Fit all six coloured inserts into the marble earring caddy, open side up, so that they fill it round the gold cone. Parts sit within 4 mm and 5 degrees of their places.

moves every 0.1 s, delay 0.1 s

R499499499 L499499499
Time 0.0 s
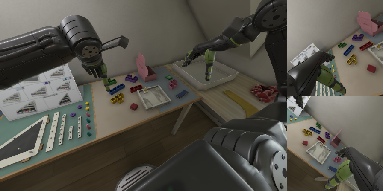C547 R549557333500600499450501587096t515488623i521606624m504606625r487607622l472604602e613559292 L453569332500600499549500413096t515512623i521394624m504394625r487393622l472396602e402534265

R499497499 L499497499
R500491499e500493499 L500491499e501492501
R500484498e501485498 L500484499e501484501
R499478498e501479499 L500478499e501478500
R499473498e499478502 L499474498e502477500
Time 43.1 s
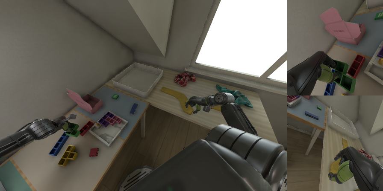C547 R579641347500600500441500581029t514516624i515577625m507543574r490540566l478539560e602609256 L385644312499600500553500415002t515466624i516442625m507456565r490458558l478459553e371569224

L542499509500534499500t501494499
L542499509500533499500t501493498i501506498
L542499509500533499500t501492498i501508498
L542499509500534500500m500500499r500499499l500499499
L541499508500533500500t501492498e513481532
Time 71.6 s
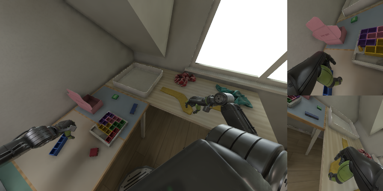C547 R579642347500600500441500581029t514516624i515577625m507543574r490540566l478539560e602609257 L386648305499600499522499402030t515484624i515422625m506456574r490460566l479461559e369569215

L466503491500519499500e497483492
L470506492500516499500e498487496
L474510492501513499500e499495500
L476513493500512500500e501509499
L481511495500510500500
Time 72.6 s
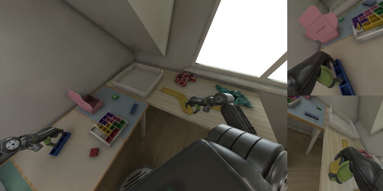C547 R579642347500600500441500581029t514516624i515577625m507543574r490540566l478539560e602610256 L366656301501600500489500401030t515484624i515422625m506456574r490460566l479461559e369570212

hold
hold
L500501501
L499504503499501501500
L499507503
L500509501
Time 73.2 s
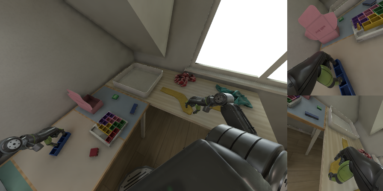C547 R579642347500600500441500581029t514516624i515577625m507543574r490540566l478539560e602610256 L366658301500600500488500401030t515484624i515422625m506456574r490460566l479461559e369571213

L500510499
L500510499
L500508500
L500505500
L500502499
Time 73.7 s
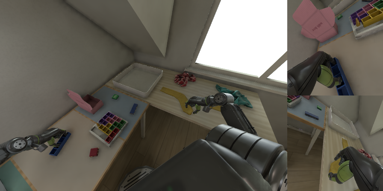C547 R579642347500600500441500581029t514516624i515577625m507543574r490540566l478539560e602610256 L366663302500600499488499401030t515484624i515422625m506456574r490460566l479461559e370574215

hold
hold
Lt500495500i500504500
hold
Lt500495500i500504500
Lt500496500i500504500
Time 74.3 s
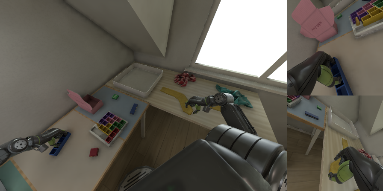C547 R579642347500600500441500581029t514516624i515577625m507543574r490540566l478539560e602610256 L366664302500600499488499401024t515480624i515425625m506456574r490460566l479461559e371575215

Lt500496500
Lt500496500i500504500
Lt500498499i500501500
Lt500494498i500506499m500500499r500500499l500500499
Lt500490498i501510498m500500497r500500497l500500497
Li501511498l501500497
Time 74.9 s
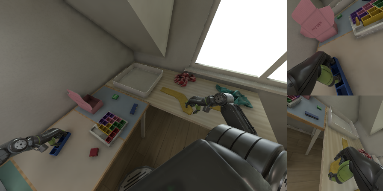C547 R579642347500600500441500581029t514516624i515577625m507543574r490540566l478539560e602610256 L366664302500600499488499401020t515477624i515428625m506456574r490460566l479461559e371575215

L500498499t501489498i501511498m500500497r500500497
L500492499m500500497r500500497l501499498
L501484500500499500500m500500497l500500498
L508476502500495500500m500500497r500500497l500500498e496476498
L517472503500490500500
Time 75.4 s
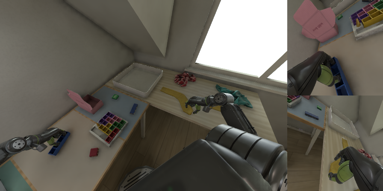C547 R579642347500600500441500581029t514516624i515577625m507543574r490540566l478539560e602610256 L366661302500600499488499401019t515476624i515429625m507456569r490460561l479460555e370573214

L520477504500488500500m500500497r500499497l500499498
L521486504500487500500
L521490505500486500500m500500497l500499498e500506498
L520489505501486500500e500513494
L523491505501484500500m500499498r500499499l500499499e502519499
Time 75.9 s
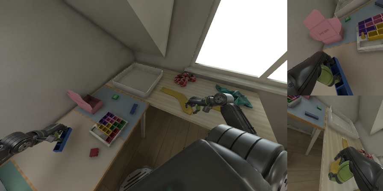C547 R579642347500600500441500581029t514516624i515577625m507543574r490540566l478539560e602610256 L377650304500600499512499401019t515476624i515429625m507456564r490459557l478459552e369565214

L535493509500477500500e505522511
L546497512500470500500e510525528
L550498513501468500500r500499499e515524540
L552498513501467500500e521524548
L551499512501467500500e528523553
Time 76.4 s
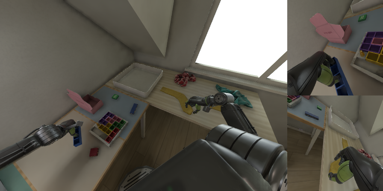C547 R579642347500600500441500581029t514516624i515577625m507543574r490540566l478539560e602609256 L397648309500600499552499415019t515476624i515429625m507455563r490458556l478458551e373575224

L547500510500470500500e533522551
L536503507500476500500e531519540
L524507504500484500500e523514526
L511508501500492500500
L503507499
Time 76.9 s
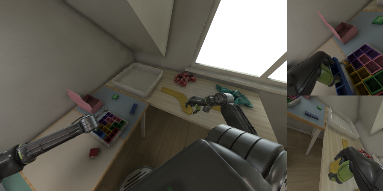C547 R578642347500600500441500581029t514516624i515577625m507543574r490540566l478539560e601609256 L418650314500600501586500448019t515476624i515429625m507455563r490458556l478458551e387586246

hold
L499500499
hold
hold
L500499499
L500501498500501500500
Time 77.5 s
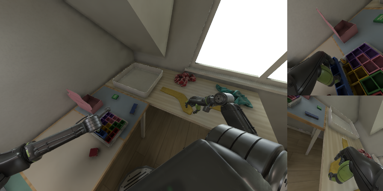C547 R578642347500600500441500581029t514516624i515577625m507543574r490540566l478539560e602609256 L419652315500600500587500450019t515476624i515429625m507455563r490458556l478458551e388587247

L500503497500502500500
L500504497500502499500
L500503497500502499500
L500504498
L500505498
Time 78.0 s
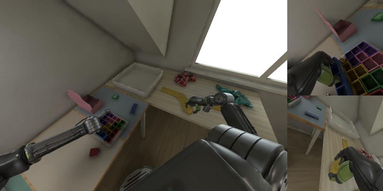C547 R578642347500600500441500581029t514516624i515577625m507543574r490540566l478539560e602609256 L419654314501600500585499448019t515476624i515429625m507455563r490458556l478458551e388588246

L500504498505500497500
L500503497509500495500
L499503497506500496500
L499504498
L500503499501500500500
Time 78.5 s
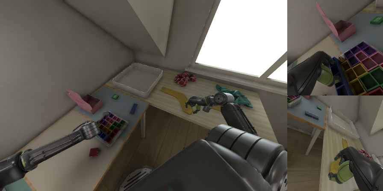C547 R578641347500600500441500581029t514516624i515577625m507543574r490540566l478539560e602609256 L420657314506599508585499447019t515476624i515429625m507455563r490458556l478458551e386590242

L500502498
L499500497
L498500498
L499502498
L500503499
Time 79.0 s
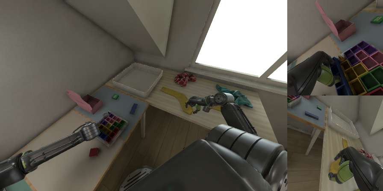C547 R578642347500600500441500581029t514516624i515577625m507543574r490540566l478539560e602609256 L419658313506599509585500447019t516476624i515429625m507455563r490458556l478458551e386591241

L500504500498500501500t499489498r499499500
L501505501496500502500
L501504501494500503500
L501504501495500503500
L500503500497500502500
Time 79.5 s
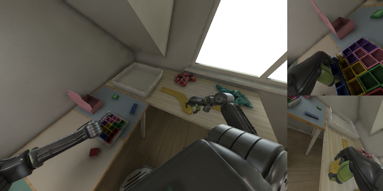C547 R578642347500600500441500581029t514516624i515577625m507543574r490540566l478539560e602609256 L420660314502600502585499447019t515476624i515429625m507455563r490457556l478458551e388592244

L500502499
L500500499
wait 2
Lt500493499i501508499
Lt500498500i500502500
Lt500502500i500499500
Lt500504500i500497500
Lt500507500i500494500m500500501r500500501l500500501
